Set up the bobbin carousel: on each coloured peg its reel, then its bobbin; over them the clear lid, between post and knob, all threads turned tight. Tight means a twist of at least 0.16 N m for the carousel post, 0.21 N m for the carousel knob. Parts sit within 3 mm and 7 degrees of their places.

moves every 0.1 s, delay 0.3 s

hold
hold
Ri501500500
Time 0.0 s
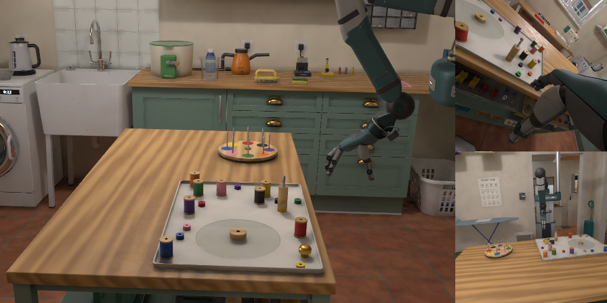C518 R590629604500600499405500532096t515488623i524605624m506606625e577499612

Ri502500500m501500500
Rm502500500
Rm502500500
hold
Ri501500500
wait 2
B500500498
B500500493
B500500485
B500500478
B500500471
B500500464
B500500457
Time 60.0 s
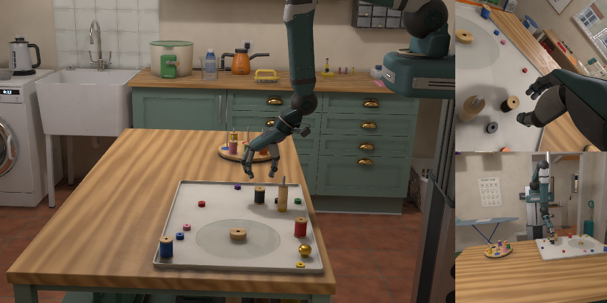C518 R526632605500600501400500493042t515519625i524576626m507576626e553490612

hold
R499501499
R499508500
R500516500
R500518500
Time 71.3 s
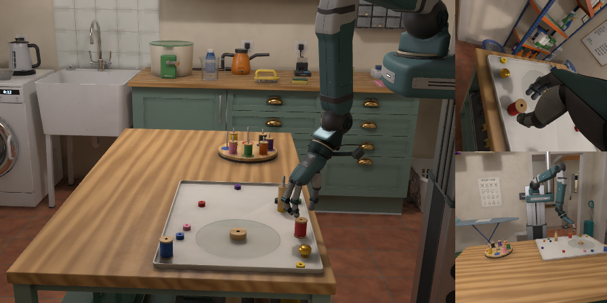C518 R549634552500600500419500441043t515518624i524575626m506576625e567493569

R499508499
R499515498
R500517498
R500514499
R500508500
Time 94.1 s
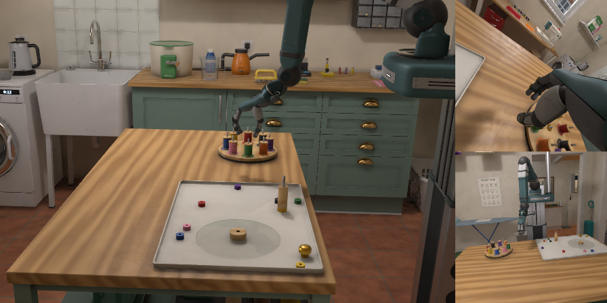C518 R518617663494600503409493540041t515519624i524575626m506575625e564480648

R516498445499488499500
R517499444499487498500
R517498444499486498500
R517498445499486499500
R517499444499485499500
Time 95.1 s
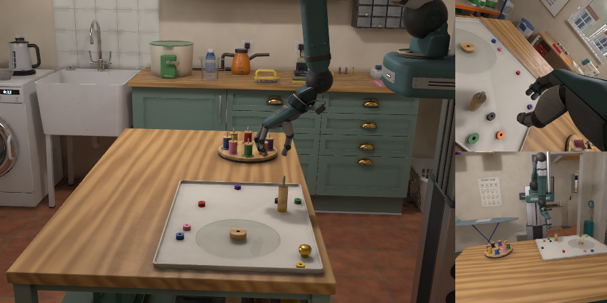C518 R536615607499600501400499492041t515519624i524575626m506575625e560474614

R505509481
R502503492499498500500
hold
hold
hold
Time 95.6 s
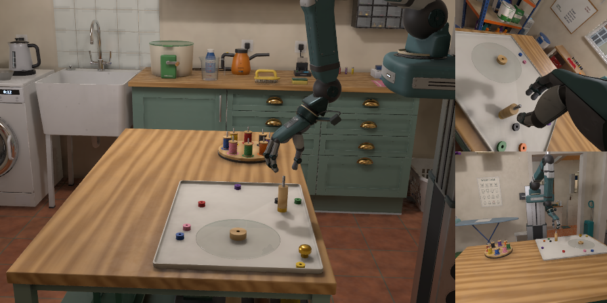C518 R541619590500600500403500475041t515519624i524575626m506575625e560478599

hold
R500510499
R500520499
R499525500
R499525500
R500523500
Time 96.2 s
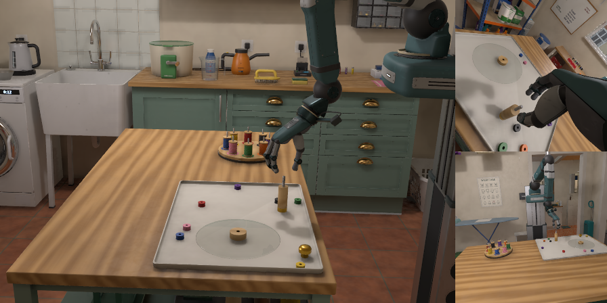C518 R541620589500600500403500475041t515519624i524575626m506575625e560480598

R501519500
R500511500
hold
R500500501
hold
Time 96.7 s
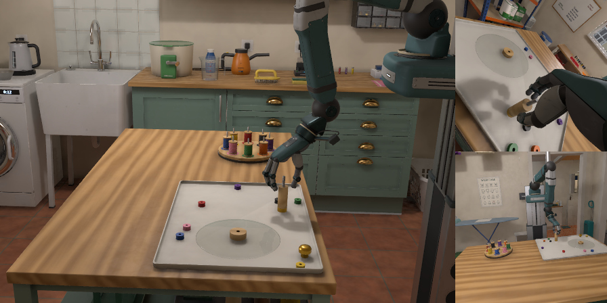C518 R541633589500600500403500475041t515519624i524575626m506575625e554493596

Rt500506500i500494500m500495500
hold
Ri500494500m500495500
Rt500504500i500494500m500495500
Rt500504500i500494500m500495500
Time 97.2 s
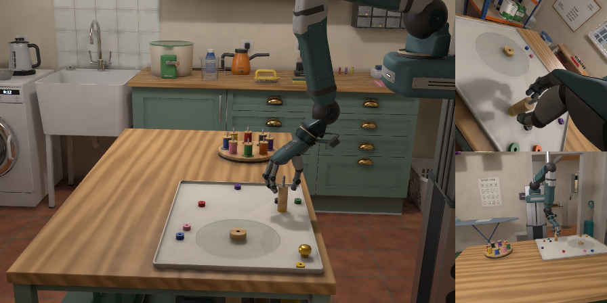C518 R541634589500600500403500475040t515519624i524574626m506574625e554494596

Rt500504500i500494500m500495500
Rt500504500i500493500m500495500
Rt500499500i500498500m500495500
R500500500t500501499i500497499m500499499
Rt501509498i499495498m500497498
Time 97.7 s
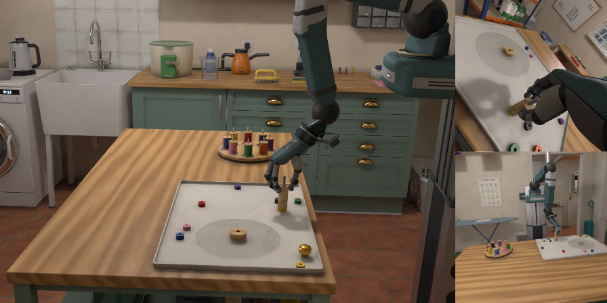C518 R541634589500600500403500475023t515527624i524565626m506566625e554494596

Rt501517496i499493498m500496498
Rt501515496
R500497500i499493498m500494498
R500482501i498492498
R499467504500501500500
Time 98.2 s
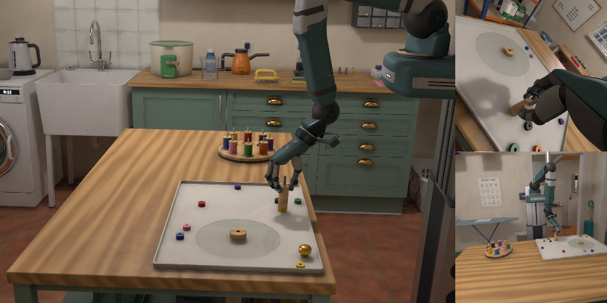C518 R541634589500600500403500475020t515528624i524562626m506564625e554494596

R497464521500506500500
R494471540500512500500t502515496i499491497m499493497
R491479552500516500500t502517496i499490497m499492497
R489486556500517499500t502518495m499491497
R490491557500517499500m500492497
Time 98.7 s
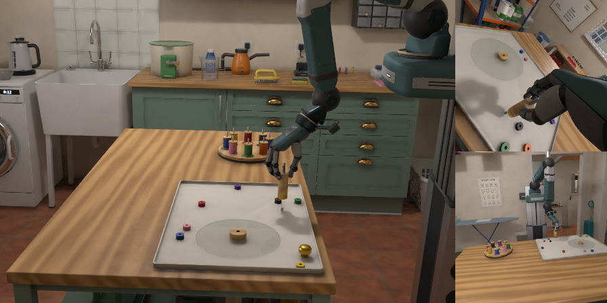C518 R541623592499600500402500479019t515529624i524562626m507564625e557483600

R490493558501517500500
R490494560501516500500i498490496
R489494560501516500500
R490494560501515500500
R491494560501515500500
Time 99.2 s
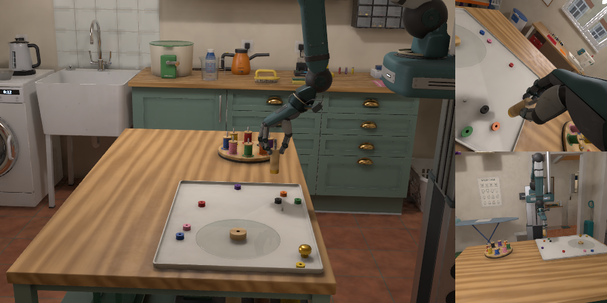C518 R536615620500600499400500509019t515529624i525562626m506563625e560475622

R490494560501514500500
R490495560501513500500
R490495560501513500500
R491495559500512500500
R491495559501511500500
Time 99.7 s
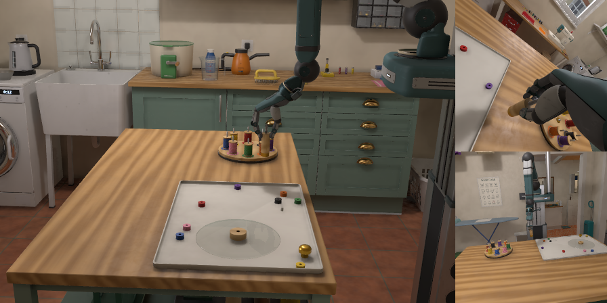C518 R531612650500600500406500535019t515529624i525561625m506563625e567472641

R491495559501510500500
R491495559501510500500
R491496559501509500500
R491499558501509500500t503518494
R492504557501508500500
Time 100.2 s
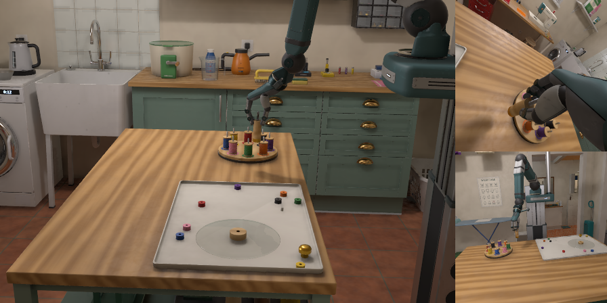C518 R526610681500600500416501554019t515529624i525561625m506563625e573473655

R492515551501507501500
R494525542501505501500
R497532525501503500500
R500532509
R501520500
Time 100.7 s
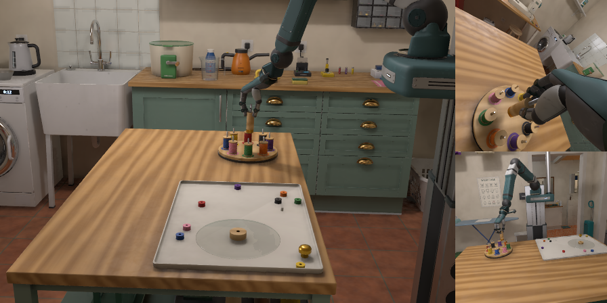C518 R521612711500600500425500567019t515529624i525562625m506563625e576481667

R501507499
hold
hold
R500502500
R500504500
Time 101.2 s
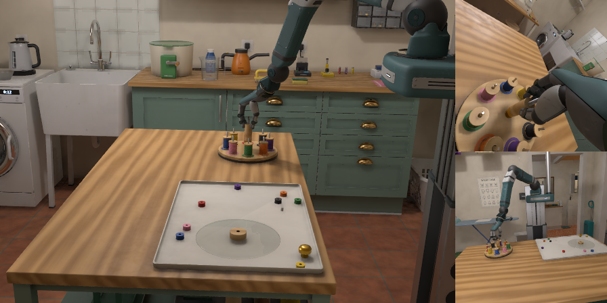C518 R520624717500600500427500568019t516529624i525562625m506563625e574493672

R500505500
R500505500
R500505500
R500505500
hold
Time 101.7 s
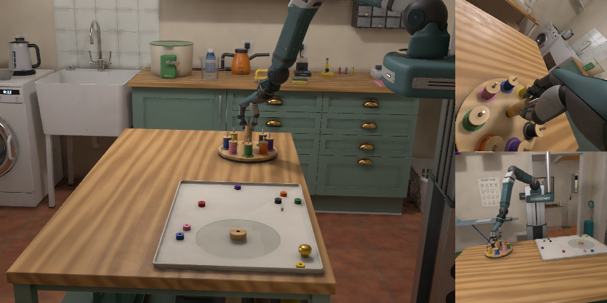C518 R520625717500600500427500568019t516529624i525562625m506563625e573495672

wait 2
Rt502513497i498492498m500494498
Rt501505499i499497499m500498499
Rt500499500i500501500m500501500
Rt500497500i500503500m500503500
Rt500495500i500505500m500505500
Rt500492500i500510500m500509500
Rt500495500i499508500m500506500
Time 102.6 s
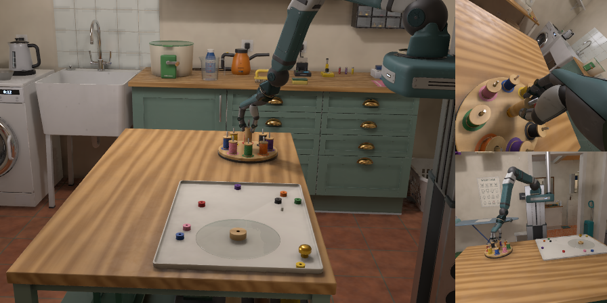C518 R520627717500600500427500568021t516527624i525563626m506565625e573496673

hold
Ri499501500
hold
Rt500501500
hold
hold
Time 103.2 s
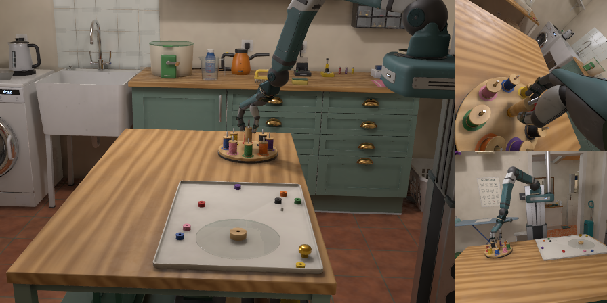C518 R520627717500600500427500568036t515521624i524572626m506572625e573496673

R499501501494501494500t500493500i500507500m500507500
R498502502488502488500
R497502503484502484500
R497502503483502482500
R497503503482502481500
R498505503483502482500
R498506503485502484500
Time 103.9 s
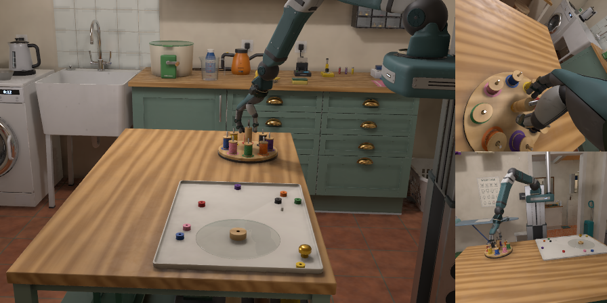C518 R520628717517597482431525568049t515515624i524579626m507579625e573499673

R499505502489501488500
R500503500494501493500
hold
R500500500500500500500
hold
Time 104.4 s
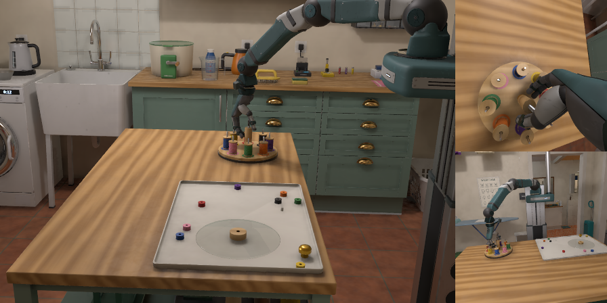C518 R520630718541581457444559558050t515514624i524579626m507579625e571520675

Rt500506500i500495500m500495500
hold
R500500500500501500500i500494500m500495500
Rt499500500i500494500m500495500
R500500500500502500500i500499500m500499500
R500500501500504500500t500508499i500496499m500496499
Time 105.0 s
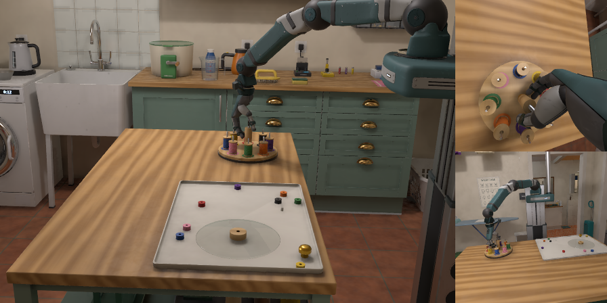C518 R520630718541580456445560558043t515518624i524576626m506576625e571522675

R501501501500507500500t502523495i499491498m500491497
R501501501500512500500t503535489i498484495m499485494
R502502501500519500500i498485496m499483494
R503502502499532499500t503531490i498484495m499480493
R505502502498544499500t503529490
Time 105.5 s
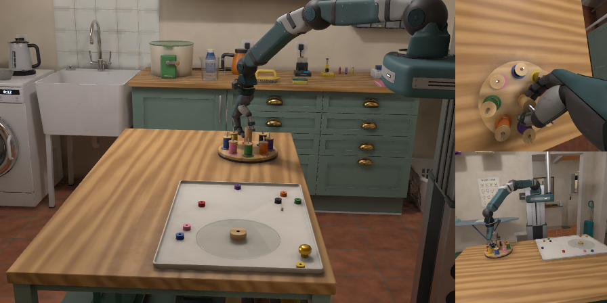C518 R520630718538580454449560562034t515522624i524570625m507573625e571522675

R506502501498550499500t503528491i498485496m500481493
R506502500497551498500t502526492i498487497m500483494
R506502499497550498500t502523493i498488497
R506503498497549498500t502521495i499489498m500486496
R505503497497549498500t501519495i499490497m500487496
